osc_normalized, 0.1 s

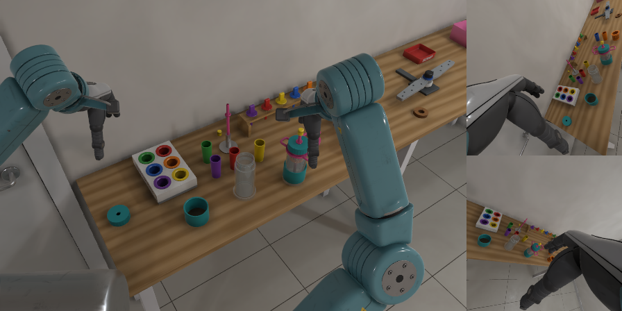R 448 -369 1409, 0 0 -100, 100 0 0, 96, tips 15 -12 123, 21 106 124, 4 106 125. L 471 15 1404, 0 0 -100, -100 0 0, 96, tips 15 12 123, 21 -106 124, 4 -106 125. Base. Camera -90 -236 1917, 70 1 -72, 1 -100 -1

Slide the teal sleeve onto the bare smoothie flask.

[0.000, 0.000, 0.000, 0.000, 0.000, 0.000, -1.00, 0.000, 0.000, 0.000, 0.000, 0.000, 0.000, 0.000, 0.000, 0.000, 0.000, 0.000, 0.000, 0.000, 0.000, 0.000, -1.00, 0.000, 0.000, 0.000, 0.000, 0.000, 0.000, 0.000, 0.000, 0.000, 0.026, -0.118, 0.035]
